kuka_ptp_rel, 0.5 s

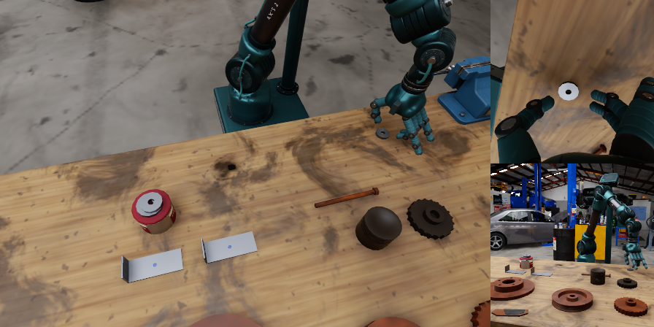R joints -48 17 118 0 45 18, 328 338 936, 1 0 -100, 87 49 1, 56, tips 0 -38 134, 35 103 129, 12 37 136, -12 36 136, -35 103 129. Camera 775 -200 1544, -57 14 -81, 24 97 0

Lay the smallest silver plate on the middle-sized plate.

PTP_REL {A1 -0.20, A2 1.85, A3 2.51, A4 -0.02, A5 -4.37, A6 0.23}
GRIP(42.7)
SET_thumb({thumb_x 0.0, thumb_y 2.2, thumb_z -1.8})
SET_middle({middle_x 0.0, middle_y -6.3, middle_z -1.3})
SET_ring({ring_x 0.0, ring_y -7.0, ring_z -1.3})
